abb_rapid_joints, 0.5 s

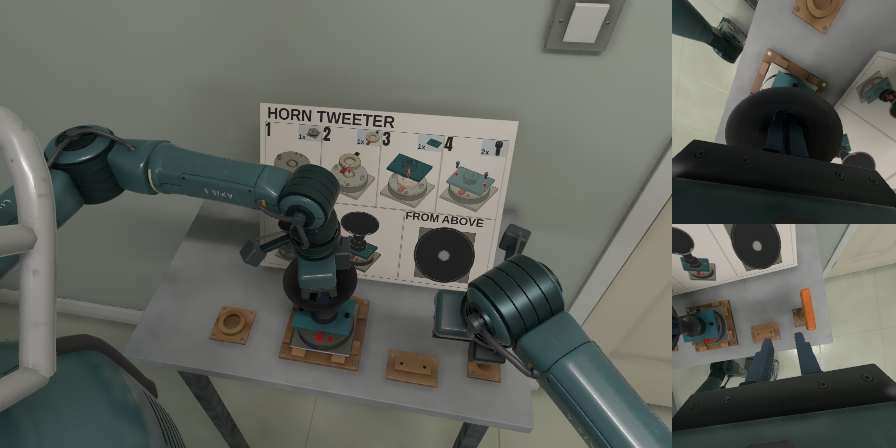R joints 81 80 -72 131 -98 81 37, 399 -291 173, 36 9 -93, 25 -97 0, 30. L joints 89 4 -90 87 -91 90 -159, 415 -67 110, 0 0 -100, 89 46 0, 5. Torso joints 353. Base. Camera 72 -273 709, 60 30 -74, 40 -91 -5
T_ROB_R: MoveAbsJ [80.8,79.5,-71.7,131.4,-98.4,80.8,37.5], vmax, fine, tool0;
T_ROB_R: g_MoveTo 30.3;
T_ROB_L: MoveAbsJ [88.6,3.6,-90.3,87.1,-91.5,89.5,-159.4], vmax, fine, tool0;
T_ROB_L: g_MoveTo 4.7;
Set_torso [353.0];
Set_base [0.0,0.0,0.0];

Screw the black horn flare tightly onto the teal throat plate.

T_ROB_L: MoveAbsJ [88.9,3.6,-90.1,87.1,-91.2,89.7,-166.4], vmax, fine, tool0;
T_ROB_L: g_MoveTo 0.0;
Set_base [0.0,-0.1,0.0];
